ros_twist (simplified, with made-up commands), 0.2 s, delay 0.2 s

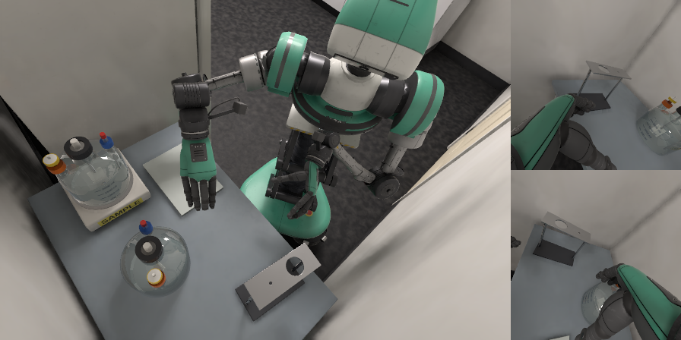R 501 -294 267, 0 0 -100, 88 47 0, 96, tips 15 -12 123, 21 105 125, 4 106 125, -12 107 122, -28 104 103. L 410 -92 151, 53 -70 -48, -76 -64 9, 96, tips 15 12 123, 21 -106 124, 4 -106 125, -13 -107 122, -28 -104 102. Base. Camera 810 -165 893, -53 -3 -85, -27 95 13

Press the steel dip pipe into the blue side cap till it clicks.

finished: true
